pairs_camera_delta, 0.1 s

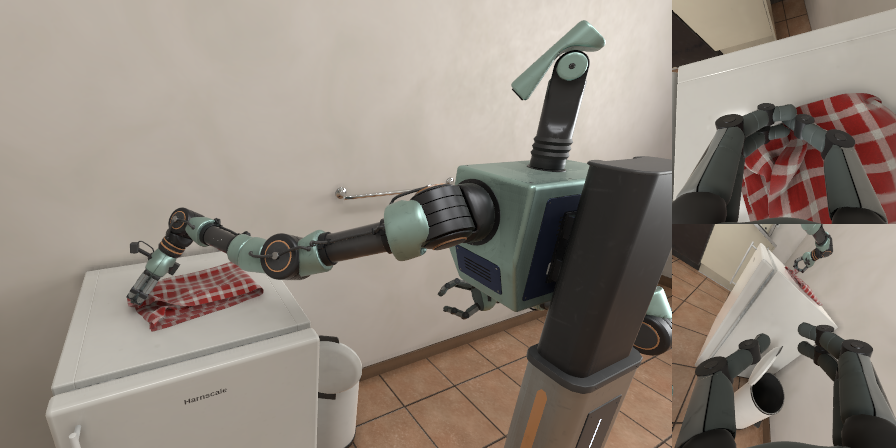R 325 225 1069, -99 12 -9, -15 -91 40, 30, tips 0 -24 145, 12 23 147, -12 23 146. L -509 191 916, -58 82 0, -25 -18 95, 0, tips 0 5 143, 12 4 135, -12 0 136. Camera 1419, 4 -93 -35

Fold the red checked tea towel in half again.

R: position x=+0 y=+0 z=+0 grip=+1 thumb thumb_x=+0 thumb_y=+0 thumb_z=+0 index index_x=+0 index_y=+1 index_z=-1 middle middle_x=+0 middle_y=+0 middle_z=+0 | L: position x=+0 y=-3 z=-1 rotation rx=-0.1 ry=+0.0 rz=-0.1 grip=+1 thumb thumb_x=+0 thumb_y=-23 thumb_z=-19 index index_x=+0 index_y=+4 index_z=-2 middle middle_x=+0 middle_y=+9 middle_z=-3
